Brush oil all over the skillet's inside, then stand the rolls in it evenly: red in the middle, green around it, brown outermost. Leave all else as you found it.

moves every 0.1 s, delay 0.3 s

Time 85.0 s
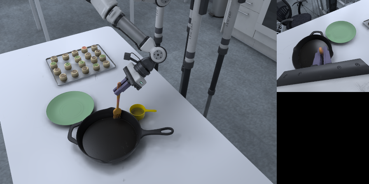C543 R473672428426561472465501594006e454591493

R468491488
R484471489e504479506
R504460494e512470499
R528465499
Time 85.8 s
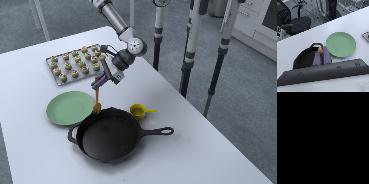C543 R457660424426561473465500594006e451581503

R553502511
R553502511
R543501509
R523501506
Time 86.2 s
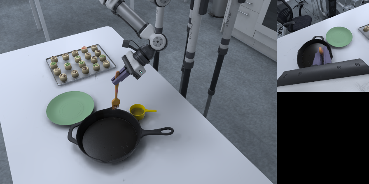C543 R477658428426561472465500594006e457580494

R506500502
hold
hold
hold
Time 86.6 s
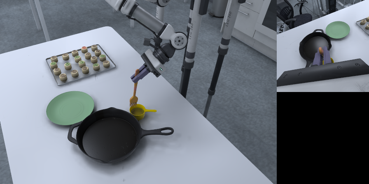C543 R494658432426561472465500594006e465582485

hold
hold
R499499499
hold
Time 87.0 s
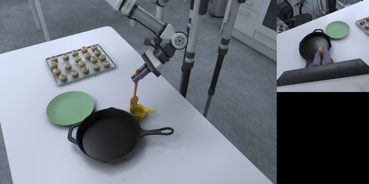C543 R494658432426561473465500594006e465582485

hold
hold
R501516501501500497500
R501533501503500494500
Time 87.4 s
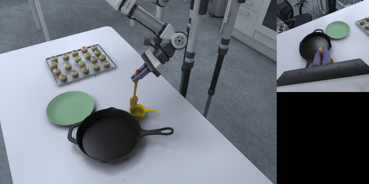C543 R494658432426561473465500594006e465582485

R500543501503500493500
R501540500502500494500e492528496
R501526501501500496500e496519497
Re497508500
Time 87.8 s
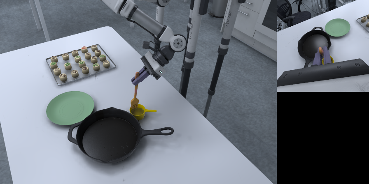C543 R494664432428565474466500594006e463586484

hold
hold
hold
hold
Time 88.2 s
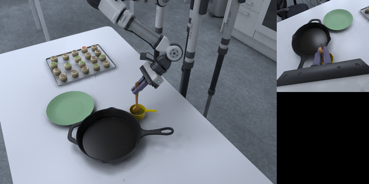C543 R494675432432569475466500594006e462593483

R500480500
R498460499
R487454496
R474465494
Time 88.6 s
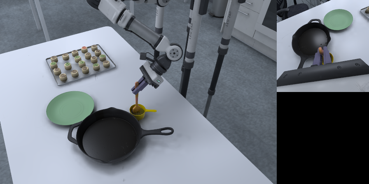C543 R494675432432569475466500594006e462593483

R460481489
R452493487
R448499486500500500500e478509526
R448500486e476519525
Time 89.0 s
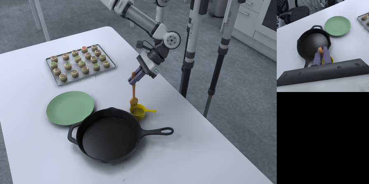C543 R489660431432569475466500594006e459583491

R448501486
R448502486
R455508488
R464517490
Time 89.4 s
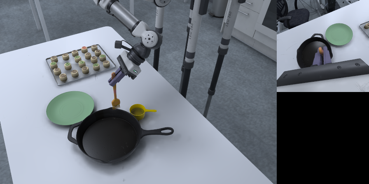C543 R469658425432570476466500594006e451585501

R478527494
R491531499
R502523510
R508509519
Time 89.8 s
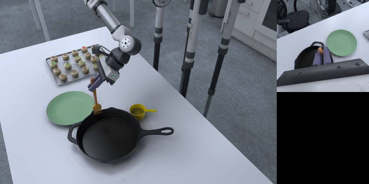C543 R451662420432569476466499594006e446588507

R519501523
R530500521
R539501513e507503484
R542501506
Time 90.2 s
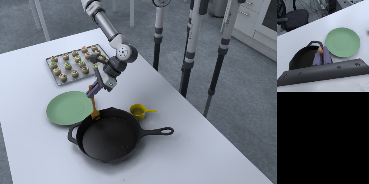C543 R450670423433569474465501594006e445592508

R543501500e515502472
R542500495e519498469
R543501491e521500468
R542501487e522504468
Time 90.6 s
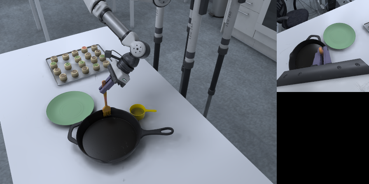C543 R463670428432568474466501594007e447593504

R540501481e522509469
R538501476
R534501471
R532501466
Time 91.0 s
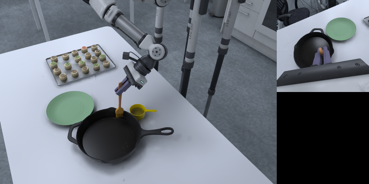C543 R479670425431567474466500594007e455593491

R525500461
R519500457
R510500454
R504500453
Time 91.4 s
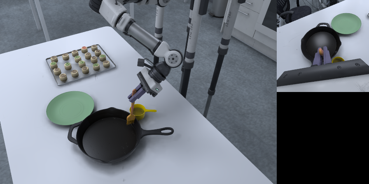C543 R492670414430568476466499594006e465596479

R495500454
R489500455498499497500
R481500458
R475500461
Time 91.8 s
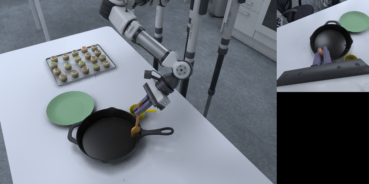C543 R496670397430568477466497594006e476600470

R470499466
R466499472e498512500
R463500477e494514502
R460501483499500499500
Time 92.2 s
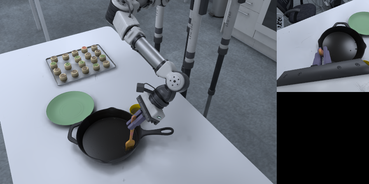C543 R490670381432569477466498594007e481603466

R458500489
R457499494
R456500500
R455500505
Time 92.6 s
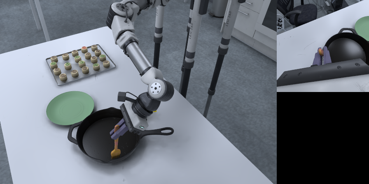C543 R475671372433570478466497594007e480608466

R456499509
R459499514
R460499520
R462499525
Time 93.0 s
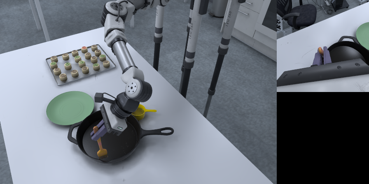C543 R459671371434571477466498594007e474608470

R466500530
R469500536
R476500540
R482499544
